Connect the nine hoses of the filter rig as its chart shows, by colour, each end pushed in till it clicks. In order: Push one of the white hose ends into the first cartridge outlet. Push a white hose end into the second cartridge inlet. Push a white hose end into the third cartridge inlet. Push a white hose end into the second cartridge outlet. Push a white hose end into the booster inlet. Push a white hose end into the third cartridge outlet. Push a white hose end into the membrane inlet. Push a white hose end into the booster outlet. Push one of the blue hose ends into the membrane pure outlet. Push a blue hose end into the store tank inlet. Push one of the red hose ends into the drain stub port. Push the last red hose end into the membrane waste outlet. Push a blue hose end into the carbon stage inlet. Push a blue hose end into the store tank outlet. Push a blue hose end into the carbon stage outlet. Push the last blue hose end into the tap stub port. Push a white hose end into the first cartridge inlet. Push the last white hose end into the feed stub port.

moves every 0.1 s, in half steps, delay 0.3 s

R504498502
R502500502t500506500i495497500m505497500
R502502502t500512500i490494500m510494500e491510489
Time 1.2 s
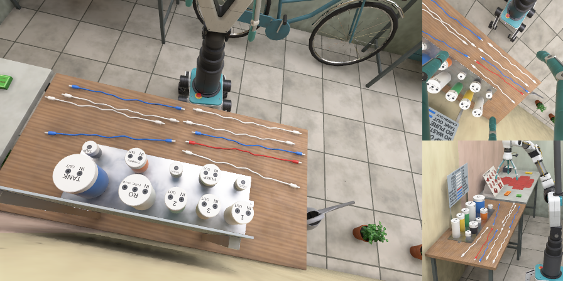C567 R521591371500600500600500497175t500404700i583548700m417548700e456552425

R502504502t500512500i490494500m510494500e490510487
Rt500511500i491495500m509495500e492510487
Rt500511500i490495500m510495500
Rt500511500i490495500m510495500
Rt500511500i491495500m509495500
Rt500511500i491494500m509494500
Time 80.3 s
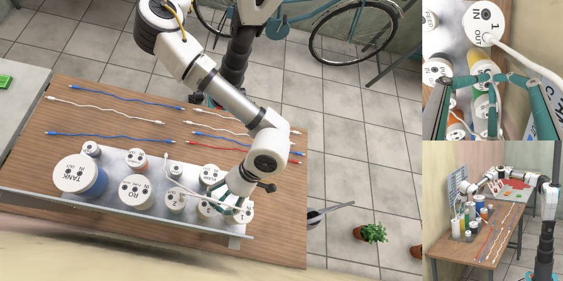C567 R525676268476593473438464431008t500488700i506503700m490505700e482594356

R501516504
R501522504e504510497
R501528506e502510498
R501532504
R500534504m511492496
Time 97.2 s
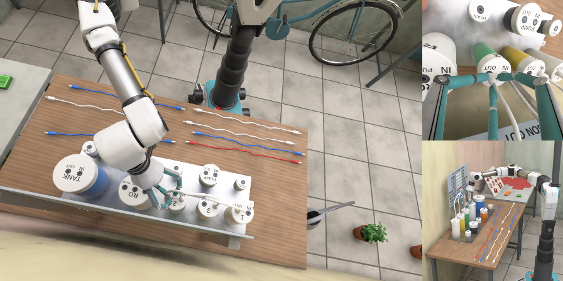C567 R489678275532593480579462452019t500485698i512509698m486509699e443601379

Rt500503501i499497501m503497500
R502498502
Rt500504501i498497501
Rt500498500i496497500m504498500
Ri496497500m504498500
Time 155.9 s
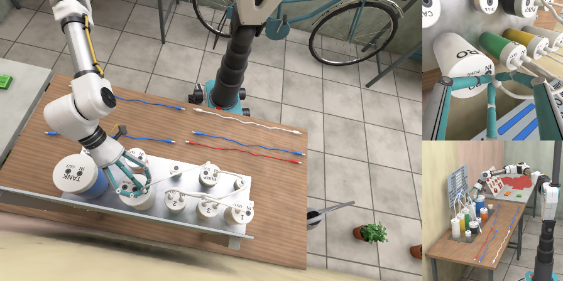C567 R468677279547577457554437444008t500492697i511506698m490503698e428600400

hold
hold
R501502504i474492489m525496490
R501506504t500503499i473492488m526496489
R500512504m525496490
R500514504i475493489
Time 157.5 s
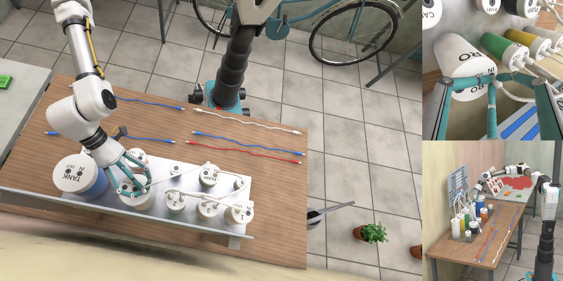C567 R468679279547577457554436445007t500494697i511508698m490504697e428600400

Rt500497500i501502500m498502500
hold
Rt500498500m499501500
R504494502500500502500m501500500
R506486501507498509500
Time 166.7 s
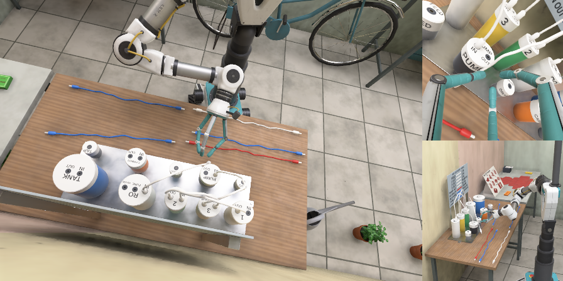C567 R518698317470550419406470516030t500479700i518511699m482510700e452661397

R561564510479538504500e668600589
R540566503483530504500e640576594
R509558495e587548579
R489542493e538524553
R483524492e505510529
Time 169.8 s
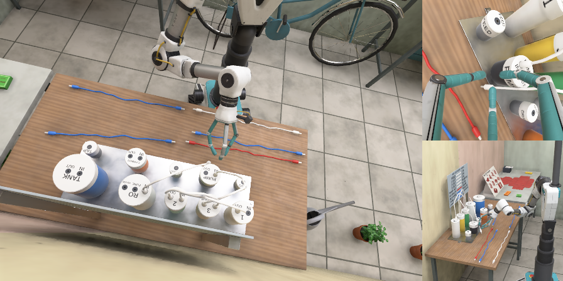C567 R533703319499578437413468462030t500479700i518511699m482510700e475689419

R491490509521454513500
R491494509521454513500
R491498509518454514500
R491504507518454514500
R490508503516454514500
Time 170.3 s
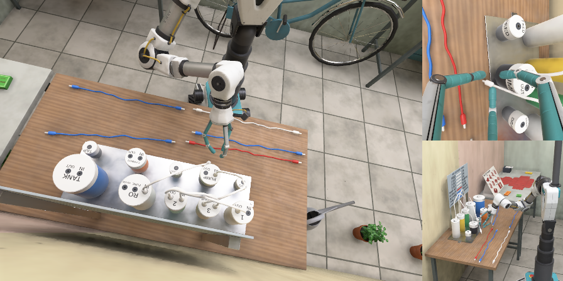C567 R532702321509587451433469432030t500479700i518511699m482510700e465680410

R490512499516454514500
R491518495512458514500
R491526491511464511500
R490534487507476509500
R488536486
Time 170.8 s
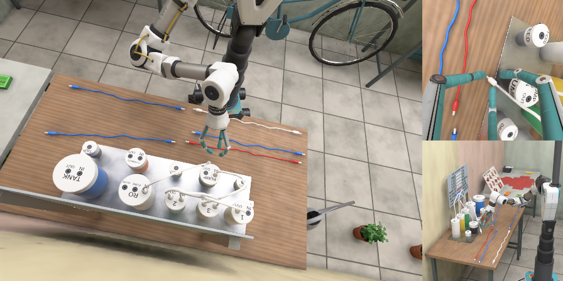C567 R530704322513593465459473413030t500479700i518511699m482510700e459673404

R491526489
hold
hold
hold
hold
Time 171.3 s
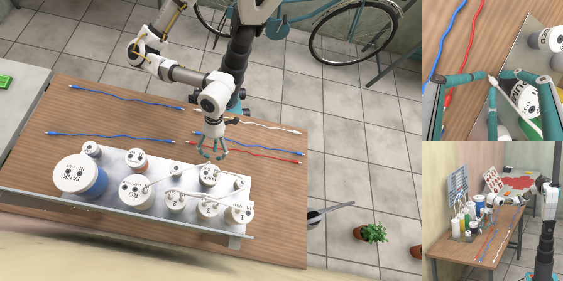C567 R528711320513595472475476406030t500479700i518511699m482510700e457670402

R502498502
hold
hold
R502498500
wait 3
R496510501
R488522501
R482532498
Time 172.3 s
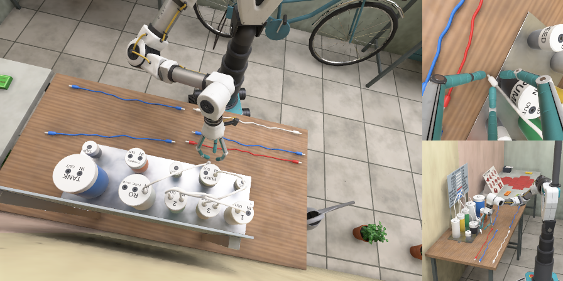C567 R527711319513595472475476406030t500479700i518511699m482510700e457670402

R485534494502500498500
R489532491
R494528485
R498522486
R502516486
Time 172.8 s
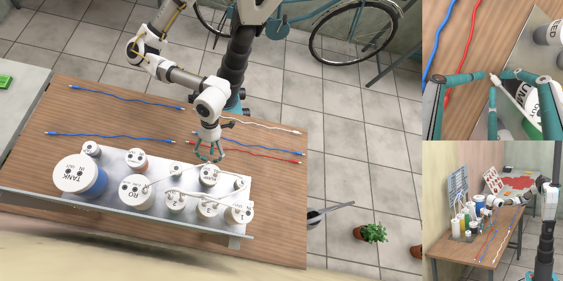C567 R525716319513595472475476406030t500479700i518511699m482510700e456671404

R503508492
hold
hold
hold
Rt500505500i496497500m505497500
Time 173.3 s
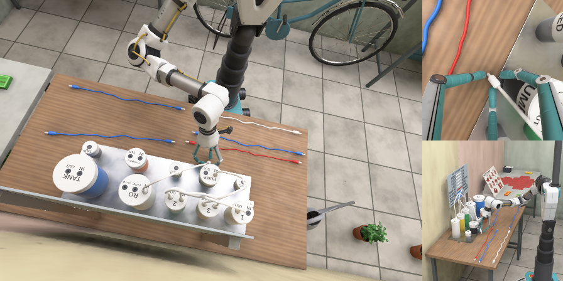C567 R524721316514595473475477406030t500479700i518511699m482510700e457671404

Ri492495500
Rt500505500i496497500m505497500
Rt500505500i496498500m505497500
Rt500501500i499499500m502499500
Rt500505498i492496498m507496497
Rt500510496i485491494m514492494
Rt500517494i478487490m522488490
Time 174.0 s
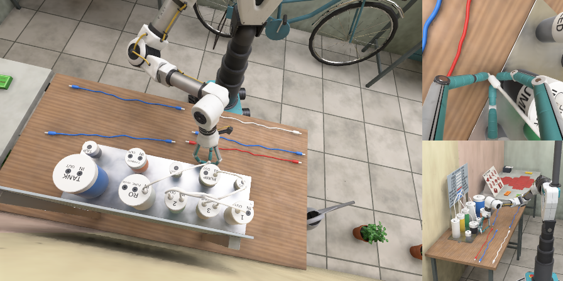C567 R524721316514595473475477406017t500485700i512507699m488507700e457671404

R502496502i478488490
R502492502
R502484502
R502476500t500513495m521490491
R502468500
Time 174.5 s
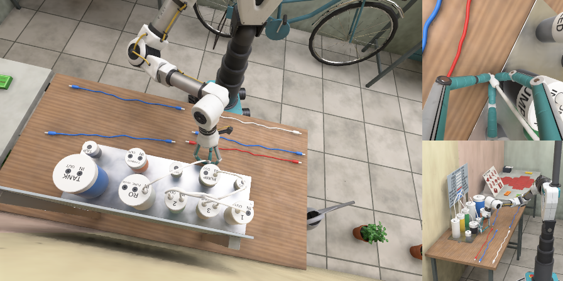C567 R524721316514595473475477406010t500489698i510505699m490504699e457671404

R502462500
R500466502
R500476502
Ri478488490m522491490
hold
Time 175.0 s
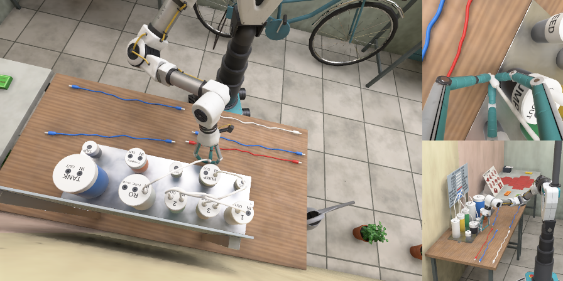C567 R525717316514595473475477406009t500489698i510506699m490505699e457670403

R502496502
hold
R502494502
R502476502498494502500
R502454502497484506500e484474486
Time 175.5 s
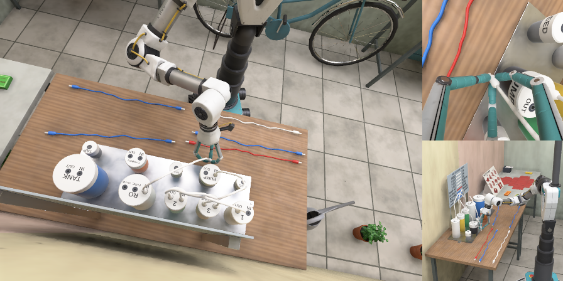C567 R524714316514595473475477406009t500489698i510506699m490505698e457670402

R500440504495472507500
R497438506495462509500i477488490m522492491
R493442507493458511500
R491446507491454511500
R489450505491454511500
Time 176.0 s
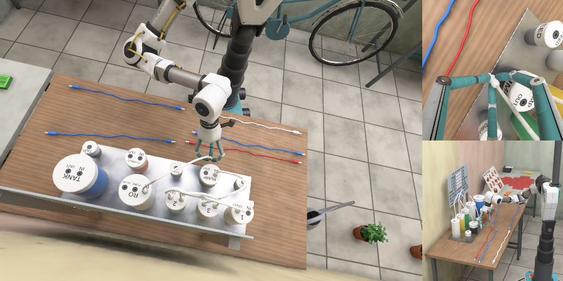C567 R524707316514595472485474405009t500489698i510506699m490505698e455667400

R488452503491454509500
R486454496489454509500
R483456492489454509500
R484458486487454506500
R482458480487454506500
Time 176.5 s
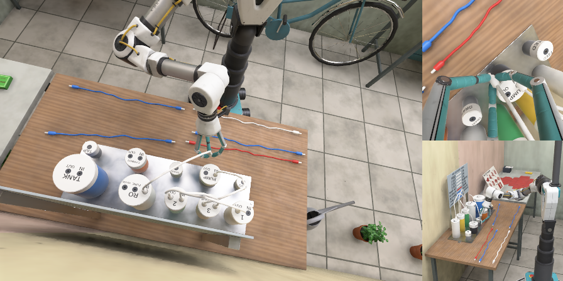C567 R522697316516594471517469407009t500490698i510506699m491505699e450659398

R481464472487454504500
R480470463485454504500
R484484452488458503500t500512496i476489489m523493491
R488498446488464503500
R498516449492476501500
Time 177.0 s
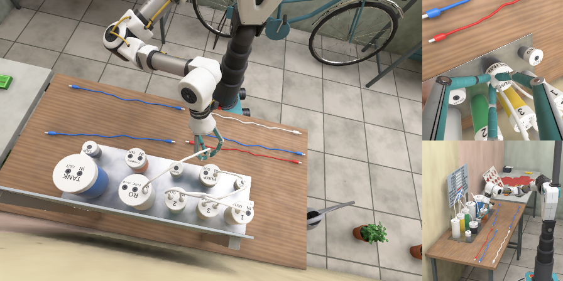C567 R519689312521593469548462421009t500490698i510506699m491505699e444652398

R507528461
R511532473
R512528483
R511518491
hold
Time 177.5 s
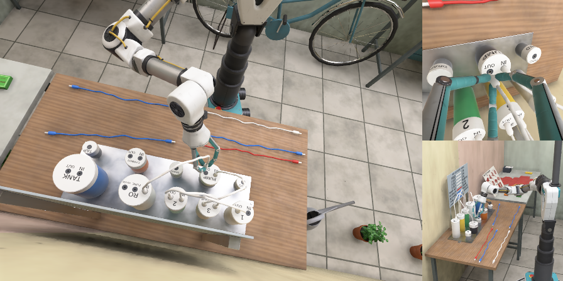C567 R517691302526591468563459434009t500490698i510506699m491506699e444650396

hold
hold
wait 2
R502500500
R502502498
R502504498
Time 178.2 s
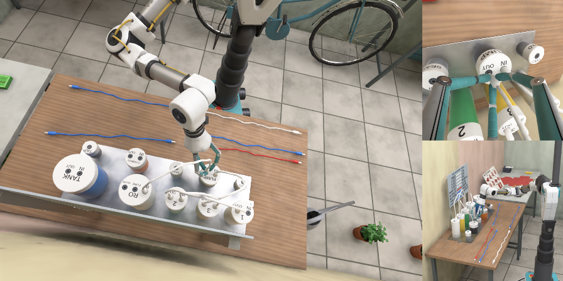C567 R519695300526591468563458434009t500490698i510506699m491506699e447652395

R502504498
R502504500
R502506502
R502506502
R502506502
hold
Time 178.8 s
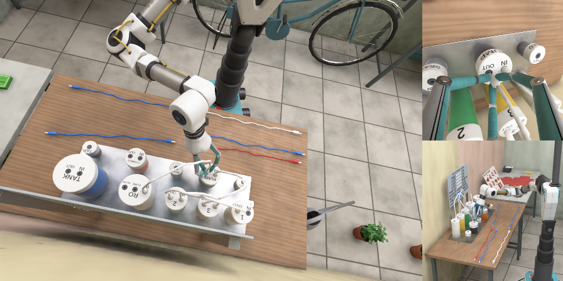C567 R519696300526591468563458434009t500490698i510506699m491506699e447652395

hold
Rt500511496i476489489m524494490
hold
hold
R500504504
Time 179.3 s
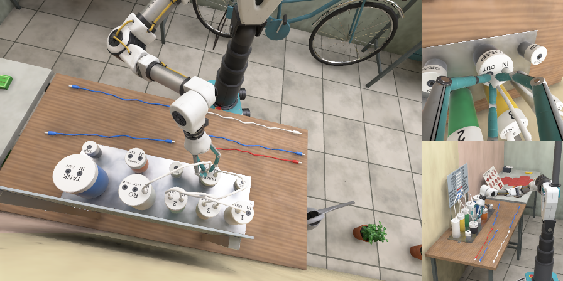C567 R519697300526591468563458434009t500490698i510506699m491506699e447653395

R500508504
R499512506
R500514504
R500514504t500509497i475489489m522492491
R500514504
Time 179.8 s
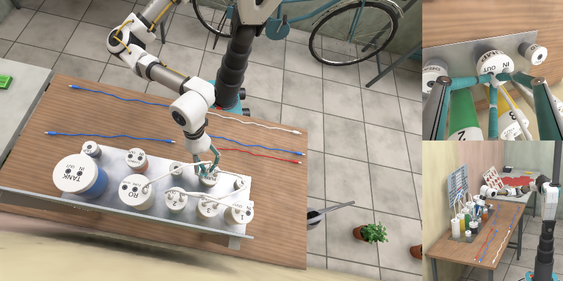C567 R519697300527591468563458434009t500491697i511507699m491507699e447653395

hold
hold
R500502502t500508498
R502498500t500506498i481491492m517493493
R502496500t500502499i493497498m506498498
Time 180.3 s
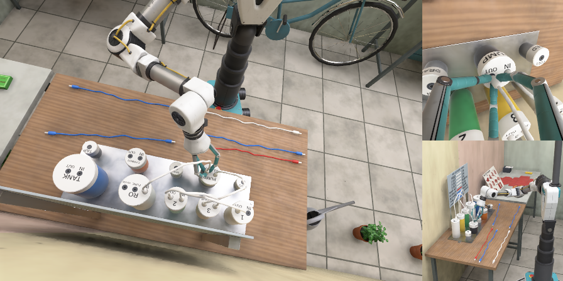C567 R518699300527591467563458434010t500491697i510508699m491508699e447653396

Rt500500499i500501500m500501500
Rt500499500i501501500m499501500
Rt500498500i501501500m499501500
Rt500498500i501501500m499501500
Rt500498500i501501500m499501500
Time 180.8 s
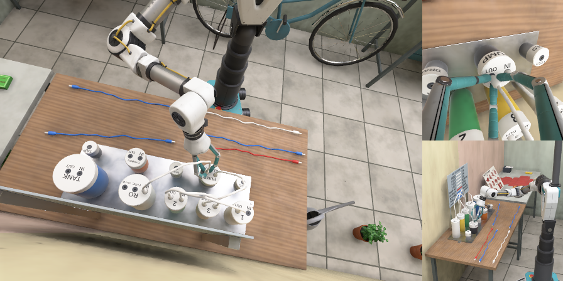C567 R518699300526591468563458434012t500490697i511508699m490508699e447653396

hold
Rt500498501i501500500m498501500
R504488500504504500500t500496501i502499500m497500500
R506478499508508503500t500496501
R506468497510512503500t500497501
R508468499510512503500t500498501
R506476501508510503500
R504486502
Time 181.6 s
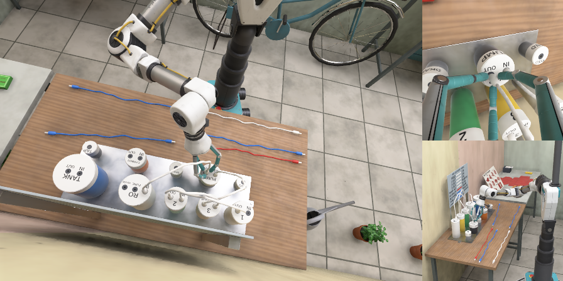C567 R519697300525592469561460432021t500484698i515509699m485509699e448653394

hold
Rt500502500i498499500m501499500
Rt500504500i496497500m503497500
hold
Rt500504500i496497500m503498500
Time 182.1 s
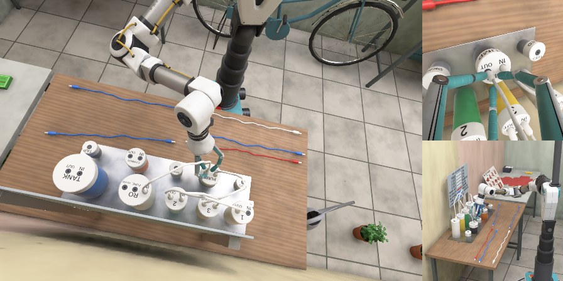C567 R519694299522593472558464427022t500483699i515509699m485509699e450652390

Rt500504500i496498500m504498500
Rt500499500i496498500
Ri496498500m503498500
Ri501500500m503498500
Ri501500500m504498500
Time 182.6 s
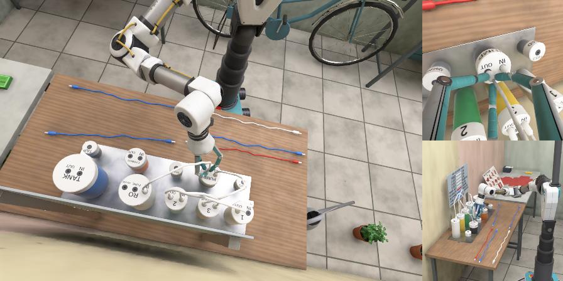C567 R519694300522593472558464427012t500487699i510505699m489506699e450652390

Rt500504499i495497498m504498498
Rt500507498i489494496m508496497
R502504502t500507498
R500510504t500507498i489494496m508496497
R499516506t500506498i490495496m507496497
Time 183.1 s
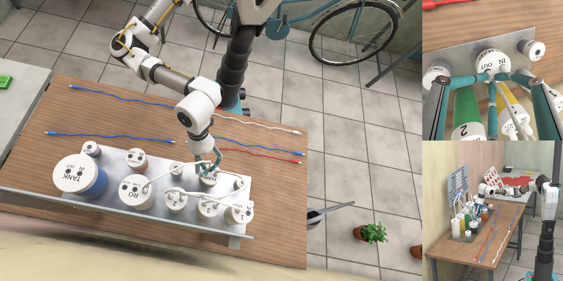C567 R519694299522593472558464427008t500486699i509504699m493504699e450652390

R499520508t500506498i489494496m508495497
R499524508t500507498i488492495m510494496
R497526506t500508498i487491495m512493496
R497528506t500506499i489492496m510494497
R497530506t500504499i490492496m508494497
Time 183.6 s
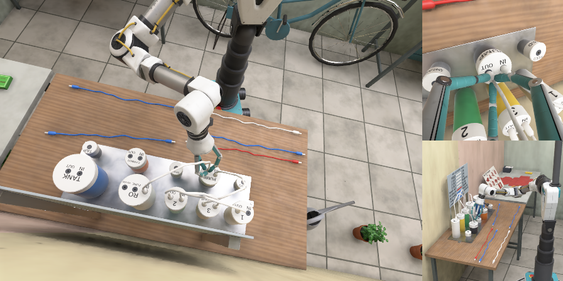C567 R519694300522593471558463427007t500489698i507506699m492505699e450652391

R499530506t500504499i489491496m509493497
Rt500503499i490492497m508494498
hold
hold
R501506504
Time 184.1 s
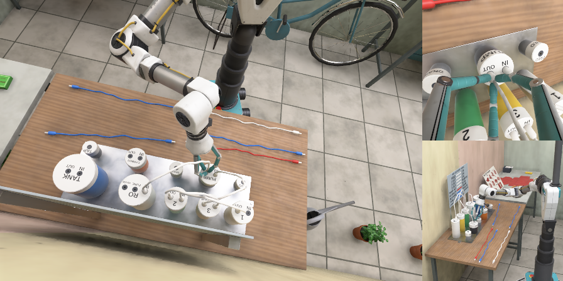C567 R519696300523593470558463427007t500490698i508507699m492506699e449653392

R502492502i491491497m508493497
R502490500t500499500i495494498m504496498
R502492502t500494501i504499499m496501500
Rt500491501i509504500m491504500
R501494504t500491501i510504500m490505501
Rt500495501
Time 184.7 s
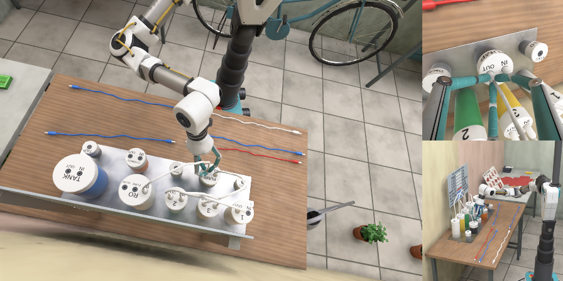C567 R519696300522593472558464427007t500489698i508506700m492505699e450653392

hold
hold
hold
hold
R499486512t500499500
R493476521
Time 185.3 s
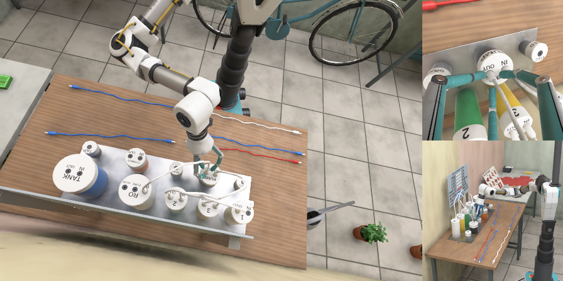C567 R518695300522593472558464427029t500479700i518510700m482510700e450652391

R486462535
R479454544
R467450552504496502500
R452450559507492505500
R428458560513488510500
R408468559517486512500
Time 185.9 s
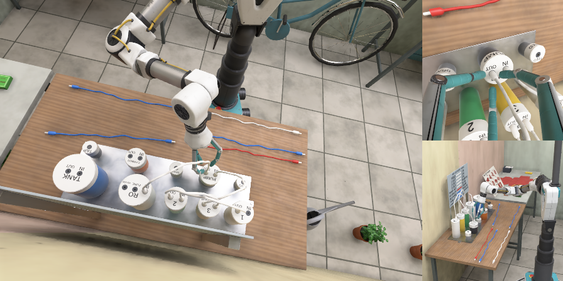C567 R517690304522593472558464427029t500479700i518510700m482510700e446650394

R388482555518482516500
R379492552520480519500
R373502547521478523500
R372508545523476525500
R372512543525474527500
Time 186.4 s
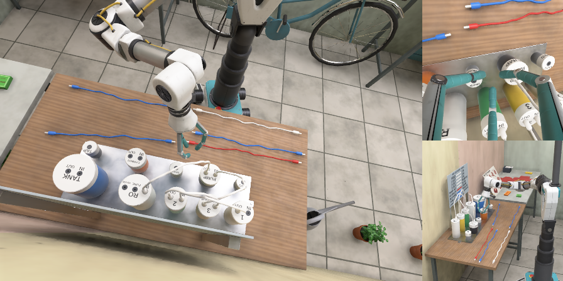C567 R501683316518596480565473429029t500479700i518510700m482510700e436640401

R372514541525474529500
R372516541522474531500
R372516541522472533500
R372518541520472535500
R372518541520472537500
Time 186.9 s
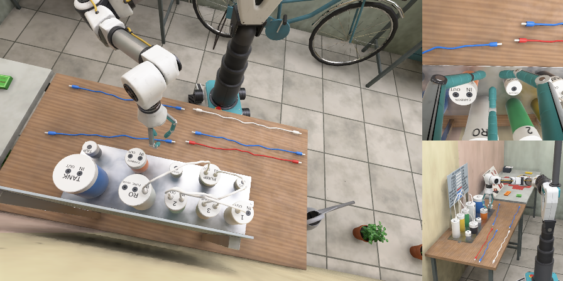C567 R474686326503600498579496439029t500479700i518510700m482510700e428631407

R372520539517472538500
R373522537517472538500
R373528535515470538500
R373534533513472538500
R373540531511472538500
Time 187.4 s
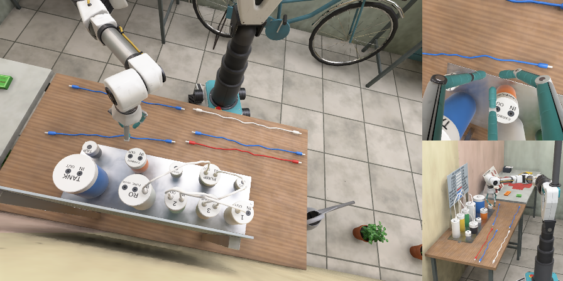C567 R445690335479597510587523457029t500479700i518510700m482510700e425625412

R376544529510472537500
R374546529510474537500
R376546529508474535500
R374548527504476535500
R374548527502476532500
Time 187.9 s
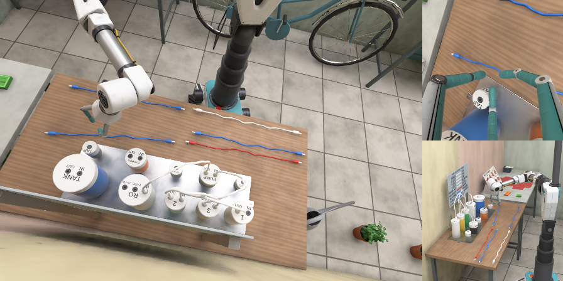C567 R417697341453587513584549478029t500479700i518510700m482510700e422621418

R378550523501478528500
R387550520501482524500
R402550510502486520500
R419548502500490514500
R440546495499492510500
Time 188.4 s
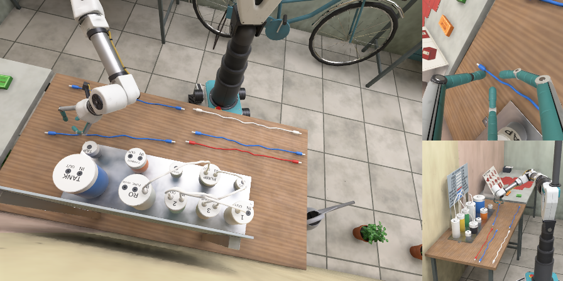C567 R390706346432573506573568494029t500479700i518510700m482510700e419618424

R459536491
R479524493
R490510497
R498502500500500500500
hold
